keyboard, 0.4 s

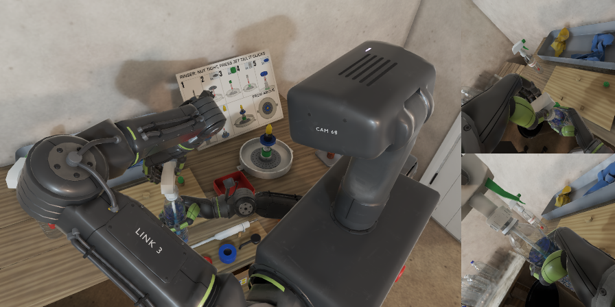R -166 750 519, -69 12 -72, -72 2 69, 13, tips 15 28 121, 20 60 123, 4 52 124, -12 61 121, -27 87 109. L -144 584 557, 1 100 5, 99 0 -16, 21, tips 19 -27 124, 21 -65 126, 4 -62 124, -11 -60 121, -27 -60 109. Base. Camera 1694, 1 68 73, 100 -1 0

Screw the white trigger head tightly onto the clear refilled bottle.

R> d2 r1 s3 q6 x13 L> d7 f1 s2 e41 x15
